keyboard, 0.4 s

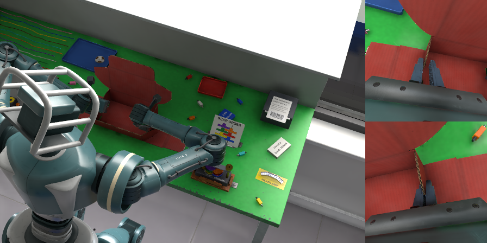R -70 1493 1076, 18 88 45, 93 0 -36, 2. L -265 1458 1148, 26 74 62, 92 0 -39, 15. Base. Camera 1511, 3 81 59, 100 -3 0

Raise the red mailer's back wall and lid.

R> f4 x2 L> a58 r53 w21 k12 j6 x15
